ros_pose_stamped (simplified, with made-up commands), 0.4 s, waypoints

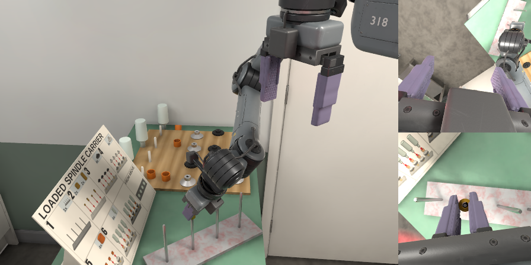R 426 -258 152, 12 -48 -87, -97 -24 0, 18. L 392 -3 538, 0 0 -100, 0 -100 0, 94. Base. Camera 757 310 738, -47 -74 -47, -84 54 -1
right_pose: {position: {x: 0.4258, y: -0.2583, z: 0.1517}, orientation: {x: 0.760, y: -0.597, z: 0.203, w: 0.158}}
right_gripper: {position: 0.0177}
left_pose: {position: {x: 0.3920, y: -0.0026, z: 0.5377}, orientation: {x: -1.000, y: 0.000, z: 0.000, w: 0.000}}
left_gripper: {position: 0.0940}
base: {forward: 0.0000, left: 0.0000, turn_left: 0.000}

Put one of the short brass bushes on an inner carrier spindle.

right_pose: {position: {x: 0.4259, y: -0.2583, z: 0.0950}, orientation: {x: 0.760, y: -0.597, z: 0.203, w: 0.158}}
right_gripper: {position: 0.0090}
base: {forward: 0.0001, left: 0.0002, turn_left: 0.000}
